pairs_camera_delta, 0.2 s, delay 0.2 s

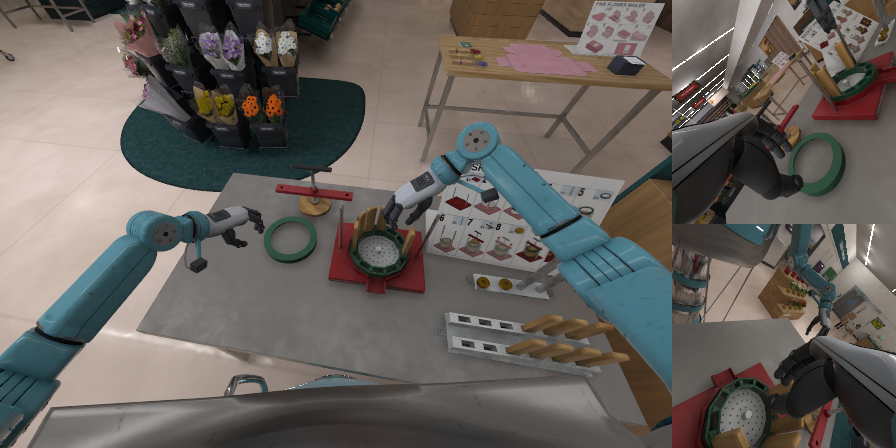R 157 -5 587, -5 60 80, -98 14 -17, 23, tips 15 28 125, 24 66 126, 7 65 125. L -222 30 640, 15 45 88, -62 74 -27, 36, tips 15 -22 124, 24 -72 125, 7 -72 125. Base. Head -3 53. Camera 697, 0 -60 -80

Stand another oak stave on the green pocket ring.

R: position x=+71 y=+70 z=-31 rotation rx=-0.5 ry=-10.6 rz=-14.8 grip=+1 thumb thumb_x=+0 thumb_y=+0 thumb_z=+0 index index_x=+0 index_y=+0 index_z=+0 middle middle_x=+0 middle_y=+0 middle_z=+0 | L: position x=+20 y=+30 z=+93 rotation rx=+0.4 ry=+0.0 rz=+0.0 grip=+1 thumb thumb_x=+0 thumb_y=+0 thumb_z=+0 middle middle_x=+0 middle_y=+0 middle_z=+0 | base forward=+0 left=+0 turn_left=+0.0
